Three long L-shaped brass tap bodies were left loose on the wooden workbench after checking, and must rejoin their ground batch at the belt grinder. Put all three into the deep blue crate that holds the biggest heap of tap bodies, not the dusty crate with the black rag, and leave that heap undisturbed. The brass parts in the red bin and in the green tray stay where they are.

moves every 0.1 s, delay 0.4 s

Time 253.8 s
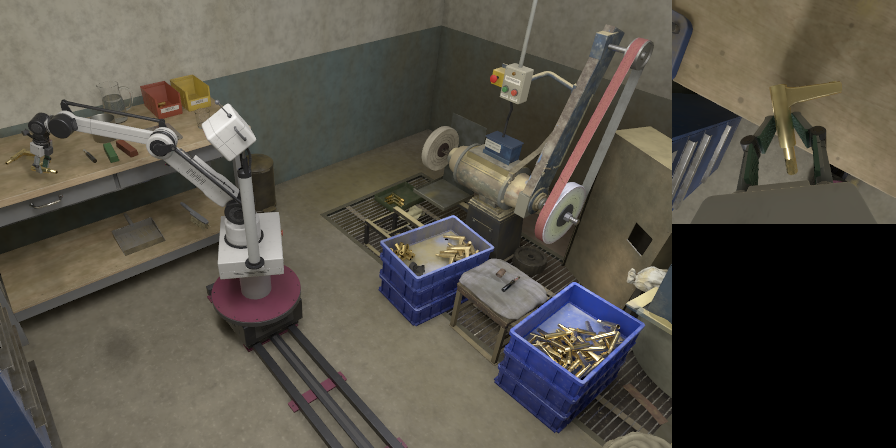C536 R173797762467594510530501595025e319759752

R577489494501500499500
R576489494
R571490494
R563491495
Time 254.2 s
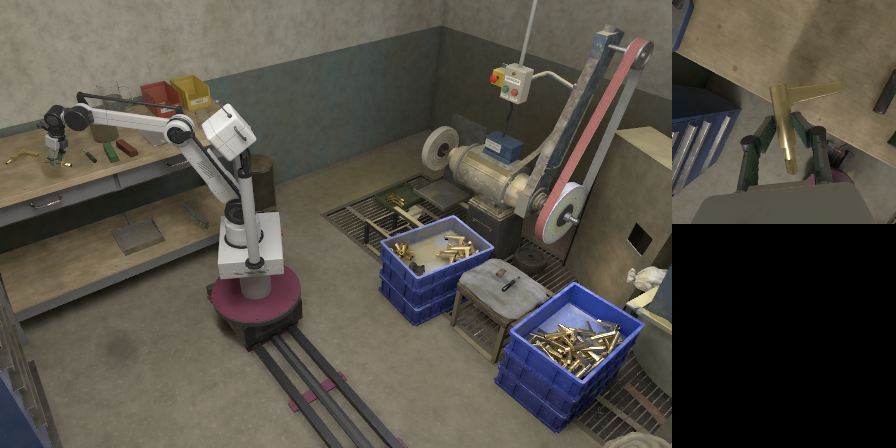C536 R195790760467594510530501595025e343743751

R551493496
R539494498
R525496499
hold
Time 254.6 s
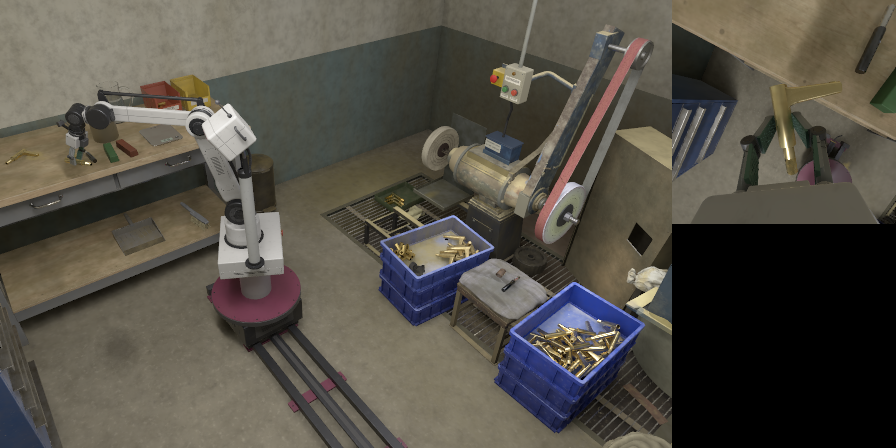C536 R218787758467594510530500595025e366735750

hold
hold
hold
B500500499
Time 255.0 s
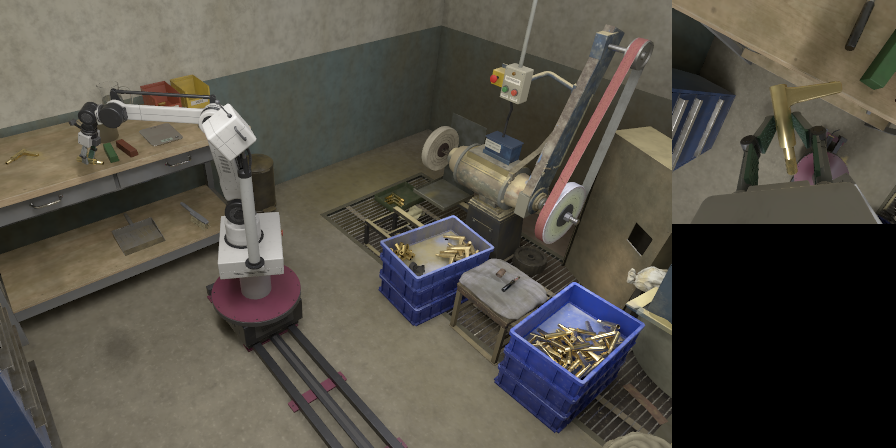C536 R228786757467594510530500595025e376733749

B500500496
B499501492
B499502488
B499502484
B499502479
B498503474
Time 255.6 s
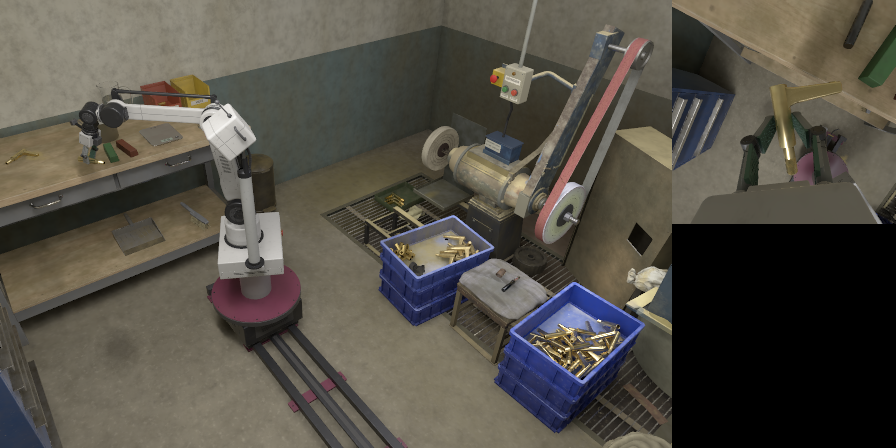C536 R228786759468594511531500595025e376733750

B497505470
B496506467
B496507463
B495508458
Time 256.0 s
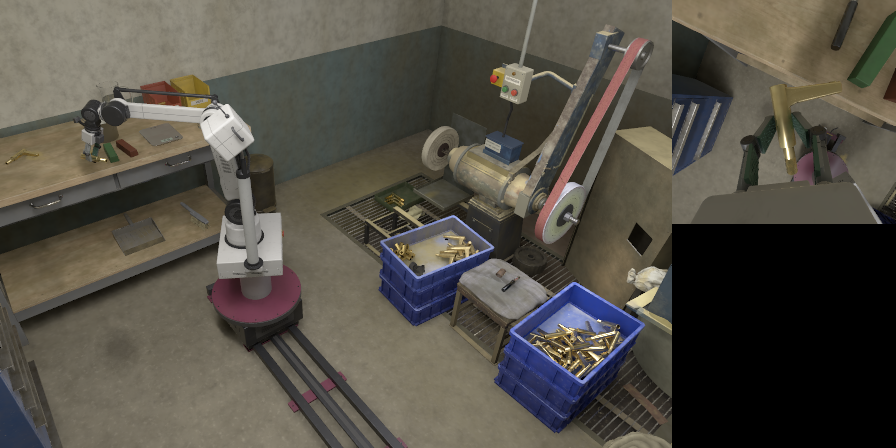C536 R229786766468594512535500594025e377733750

B493509454
B491511451
B489513447
R500499499501500500500 B486515443
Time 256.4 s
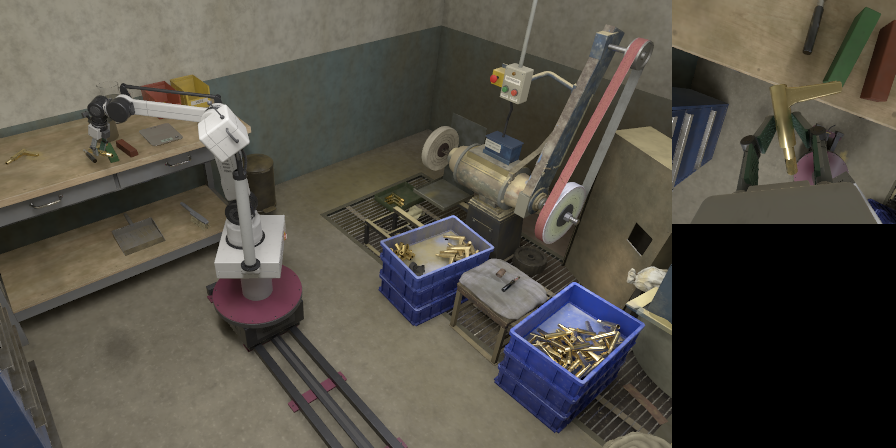C536 R233786781469594515544500590025e379733750

B484516440
B481517437
B478519434
B474521431
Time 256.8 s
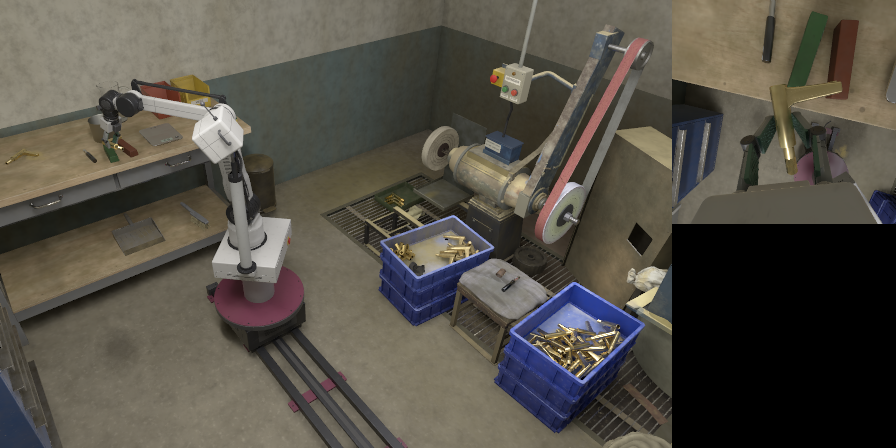C536 R243786799472594519557500582025e384733748

B470521428
B466521425
B462522422
B456522420
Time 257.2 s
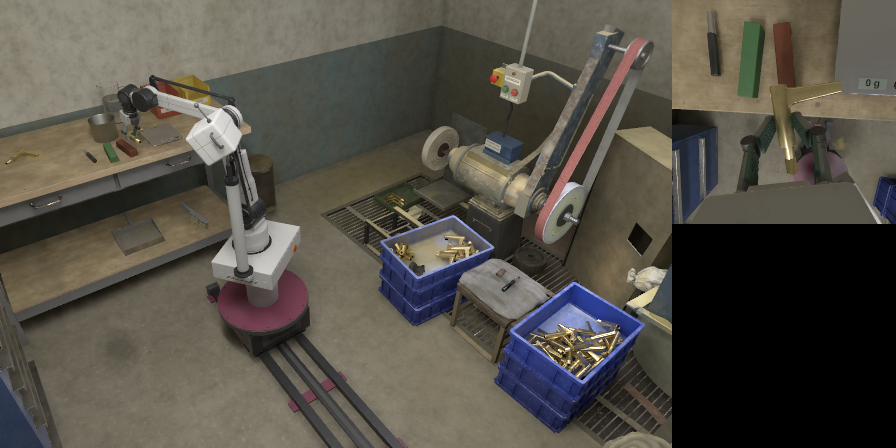C536 R263786819476594524571500571025e392733742

B451520418
B447519416
B443517414
B439514412
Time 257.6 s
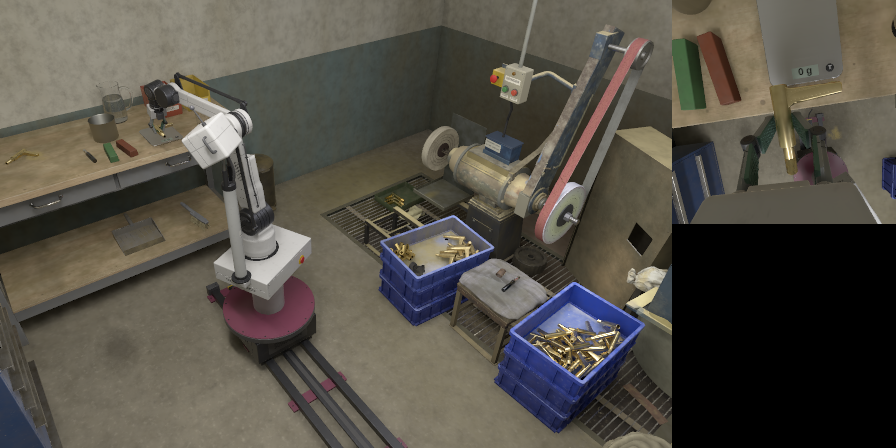C536 R294786835482594529584500554025e405733732

B435510411
B431507410
B428503409
B426498408
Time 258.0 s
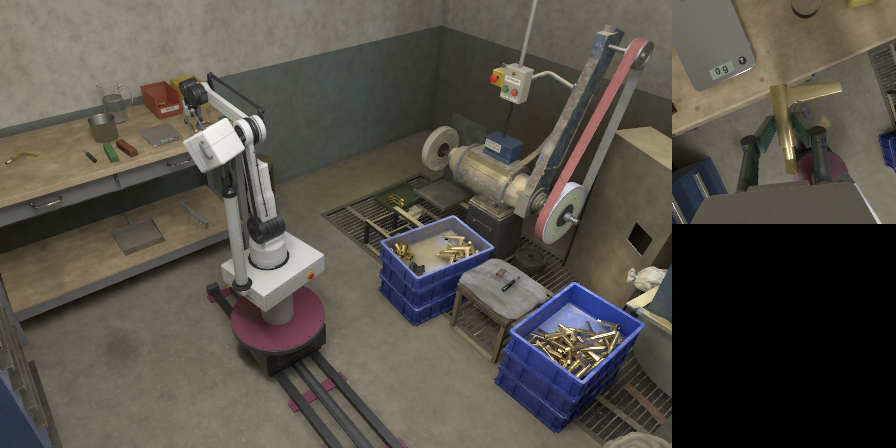C536 R340786843489594532595500532025e423733716

B425492407
B425488407
B425483407
B427478407
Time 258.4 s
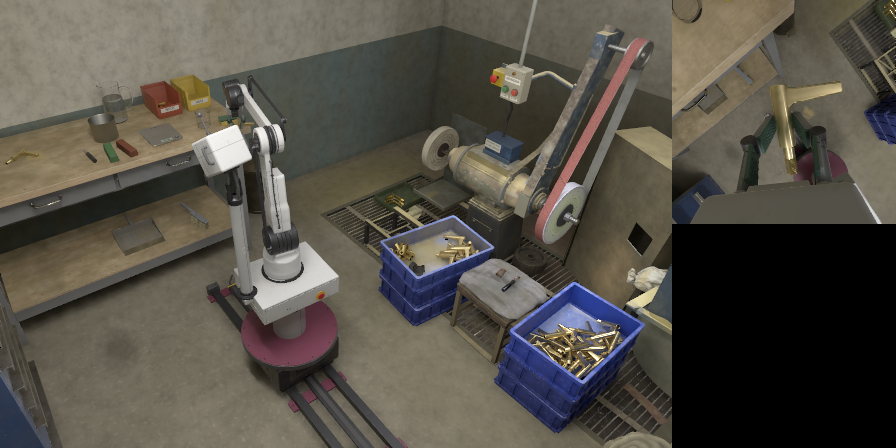C536 R396786839498594534600500507025e445733695

B429473406
B431469407
B434464408
B439461409
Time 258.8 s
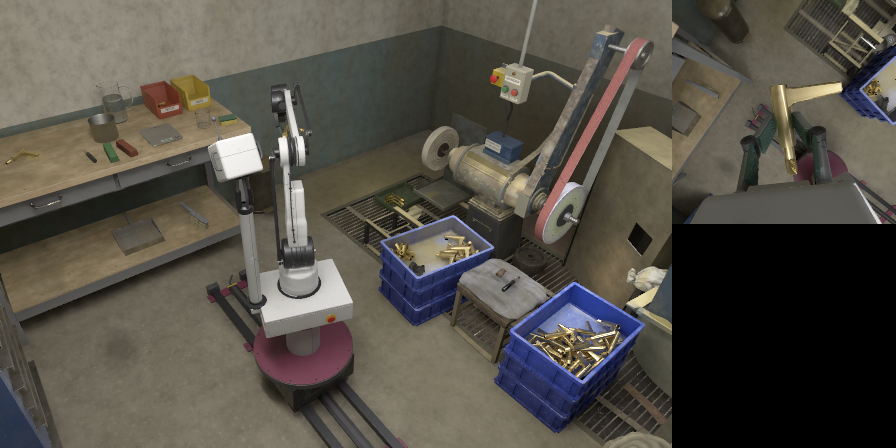C536 R459786823507594534598500480025e470733671

B444459409
B448457410
B453456412
B458455414
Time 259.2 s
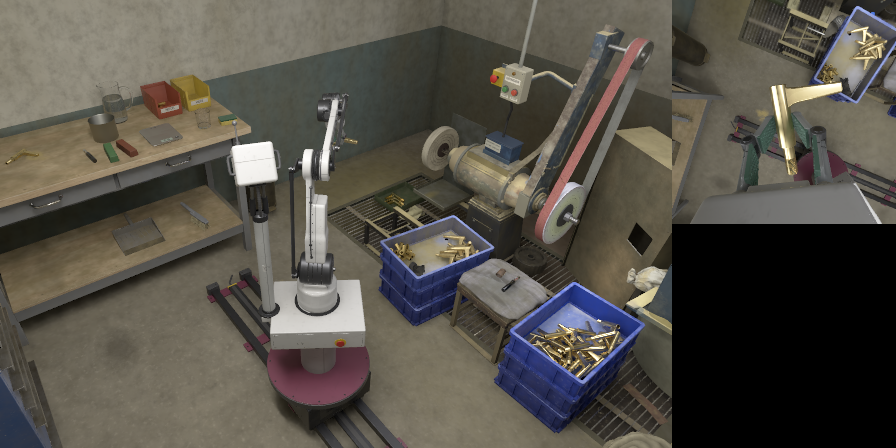C536 R522786795515594531590500455025e494733646

B464456416
R500500500500500500500 B469456417
B473458419
B477460422
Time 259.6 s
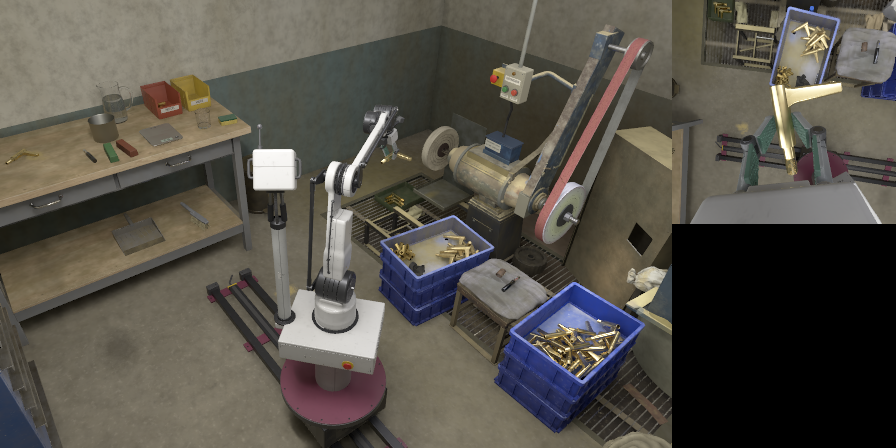C536 R579786758523594526575500434025e515733623

B482462425
B486465427
B488468429
B491471433
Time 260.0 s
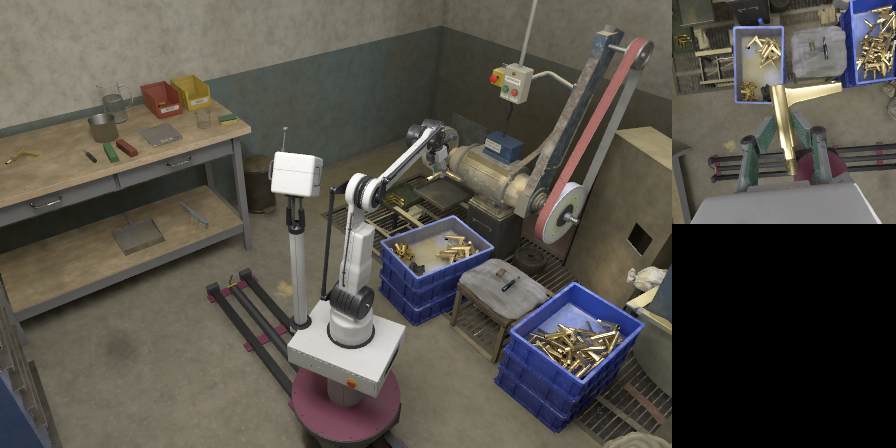C536 R621786724527594521560500420025e528733608

B494473436
B496476439
B497479442
B498483446
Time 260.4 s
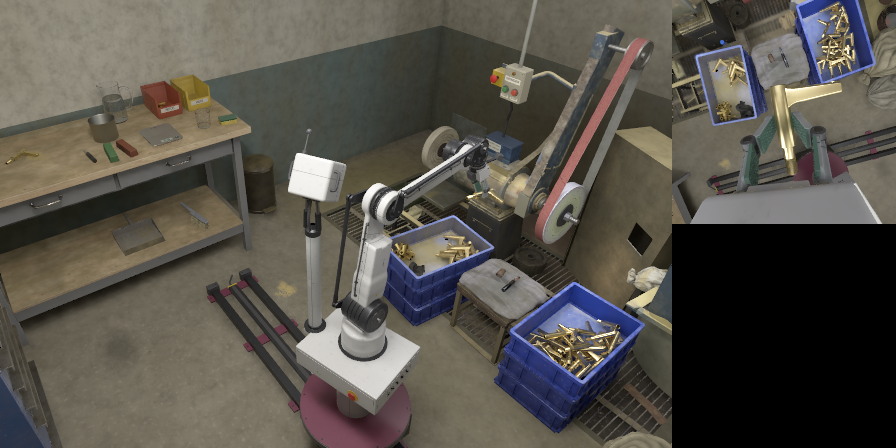C536 R659786682531594514540500408025e543733589

B499485450
B500487454
B500489458
B500491462
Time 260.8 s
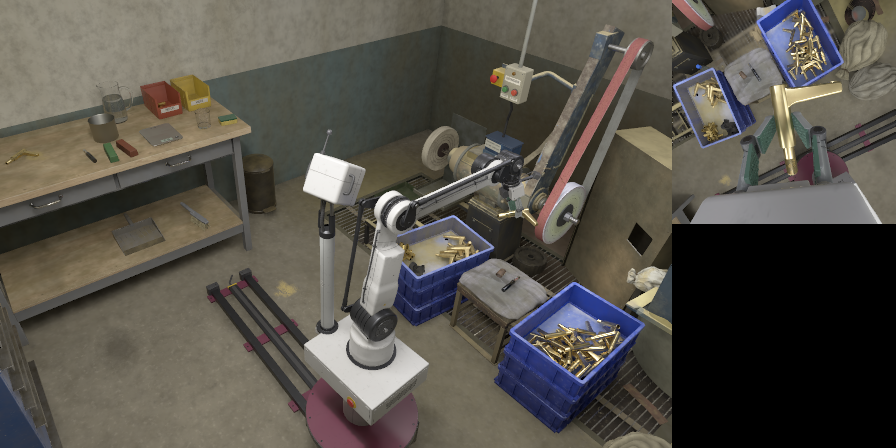C536 R681786649533594508524500403025e551733579

B500493465
B501494469
B501496474
B500497478
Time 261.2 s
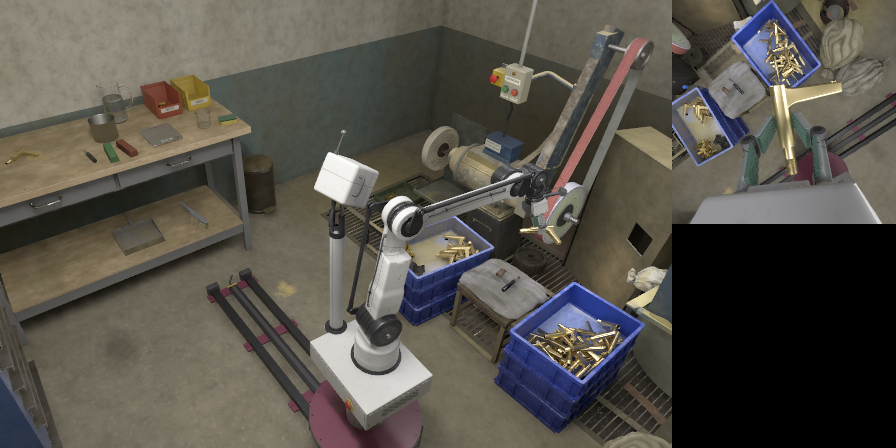C536 R693786625534594504511500401025e555733572

B500497482
R500499500 B501498486
B501499491
hold
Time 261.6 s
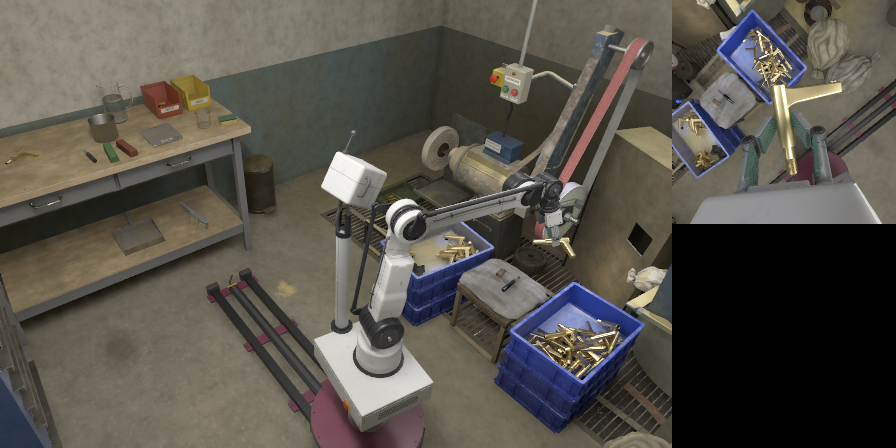C536 R699786610534594501503500400025e557733569

hold
hold
hold
R500501500
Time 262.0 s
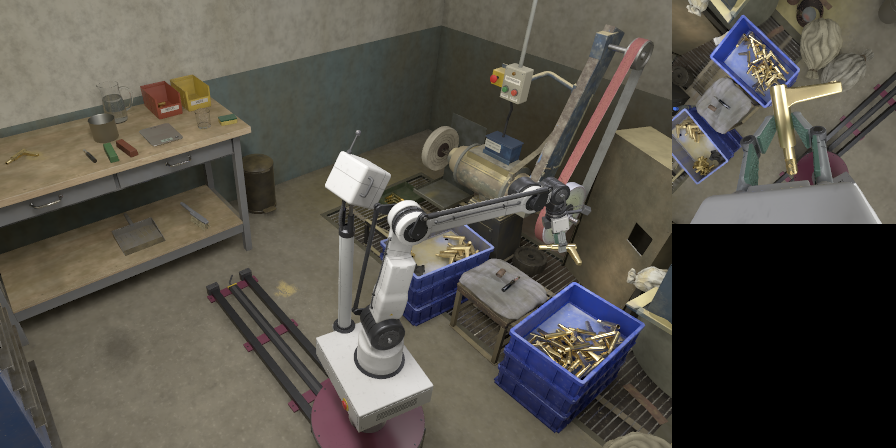C536 R702786604534594500499500400025e557733568

R503510502
R507522505501501501500
R512538509
R515549512502502502500
